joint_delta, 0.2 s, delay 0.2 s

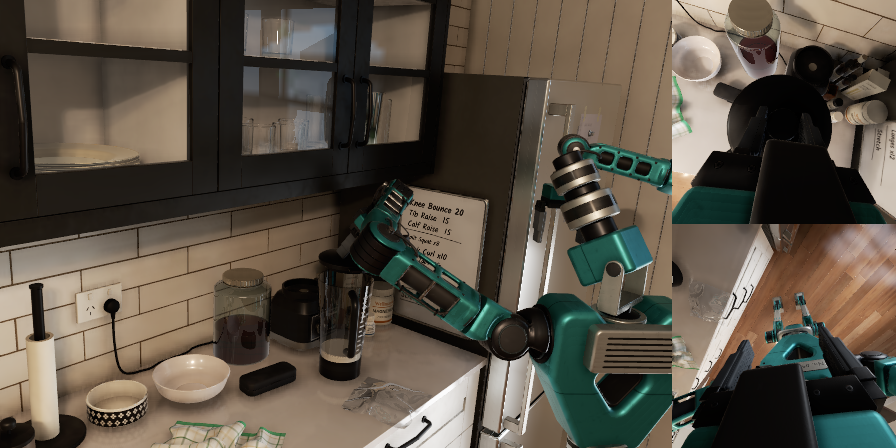R joints 154 8 -101 80 -28 101 -108, 283 22 439, 0 0 -100, 0 -100 0, 94. L joints -11 120 27 99 86 -85 70, 456 491 342, 40 46 -79, 75 -66 0, 46. Torso joints 234. Camera -1004 685 781, 96 -10 -25, -9 -99 6

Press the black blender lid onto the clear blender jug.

R500500500501500500500500 L500479480522473509522490
